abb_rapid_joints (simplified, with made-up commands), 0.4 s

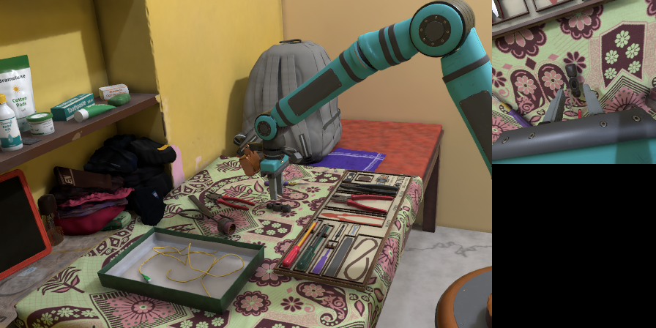R joints 48 23 102 0 55 -8, 565 -563 62, 0 0 -100, 65 76 0, 35. Base. Camera 931 830 725, -18 -91 -36, -97 23 -8
MoveAbsJ [48.2,23.5,101.6,0.1,54.7,-7.8], v10, fine, tool0;
g_MoveTo 34.9;
Set_base [0.0,0.0,0.0];

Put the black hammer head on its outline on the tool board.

MoveAbsJ [48.1,25.1,103.3,0.1,51.5,-6.3], v80, fine, tool0;
g_MoveTo 32.0;
